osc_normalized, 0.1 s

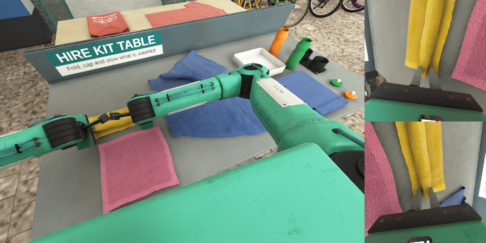R 554 10 27, 57 4 -82, 82 7 57, 20. L 539 217 28, 56 4 -83, -83 -6 -56, 20. Base. Camera 124 -22 548, 55 -18 -82, -32 -95 0

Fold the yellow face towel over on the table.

[-0.005, 0.000, 0.008, 0.000, 0.000, 0.000, 0.46, -0.005, 0.001, 0.007, 0.000, 0.000, 0.000, 0.46, 0.000, 0.000, 0.000]
